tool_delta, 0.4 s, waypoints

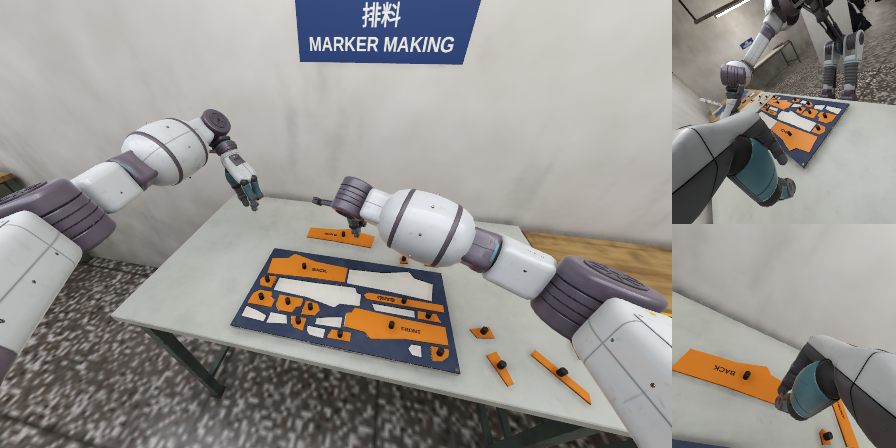R 74 505 587, 3 100 8, 42 -9 90, 0, tips 21 47 153, 25 68 156, 9 54 93. L -286 429 635, 6 100 -5, -80 8 60, 13, tips 21 -35 154, 23 -81 155, 9 -54 92. Base. Camera 603, 0 63 78, 100 0 0

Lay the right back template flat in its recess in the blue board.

R545529510500500500513t500487500i498513500m500500500 L500499500501500501500t500500500i500500500m499500500 B499499500
